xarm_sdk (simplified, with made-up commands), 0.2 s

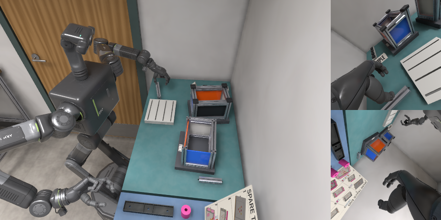R 299 -399 1131, 100 -4 0, 4 100 -1, 43, tips 15 17 124, 24 75 125, 6 76 125, -10 40 66, -22 39 59. L 189 481 977, 1 0 -100, -97 -24 -1, 53, tips 15 -13 125, 24 -81 125, 6 -81 125, -10 -41 66, -21 -39 60. Base. Camera 629 -641 1904, -25 67 -70, 95 32 -3
right.set_servo_cartesian([298.8, -398.7, 1131.4, -91.5, 89.2, -93.6])
right.set_gripper_position(384)
right.move_thumb(15.3, 17.5, 124.3)
right.move_index(24.1, 75.4, 125.3)
right.move_middle(6.0, 76.2, 125.5)
right.move_ring(-9.8, 40.0, 66.3)
right.move_little(-21.6, 39.2, 59.1)
left.set_servo_cartesian([189.2, 481.0, 977.0, -179.5, -0.2, -76.2])
left.set_gripper_position(470)
left.move_thumb(15.2, -12.8, 124.7)
left.move_index(23.5, -81.0, 125.0)
left.move_middle(5.9, -80.9, 125.4)
left.move_ring(-9.8, -40.6, 65.7)
left.move_little(-21.2, -38.6, 59.5)
base.move(0.0, 0.0, 0.0)

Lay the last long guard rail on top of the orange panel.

right.set_servo_cartesian([299.0, -399.0, 1130.5, -99.1, 89.2, -101.2])
right.set_gripper_position(385)
right.move_thumb(14.5, 17.1, 124.3)
right.move_ring(-9.9, 40.0, 66.0)
right.move_little(-21.4, 39.2, 59.1)
left.set_servo_cartesian([153.7, 513.8, 945.8, -180.0, -0.3, -67.2])
left.set_gripper_position(475)
left.move_thumb(14.5, -12.5, 124.8)
left.move_index(23.5, -81.5, 125.5)
left.move_middle(5.9, -81.6, 125.9)
left.move_little(-20.9, -38.6, 59.6)
base.move(0.0, -0.1, 0.0)
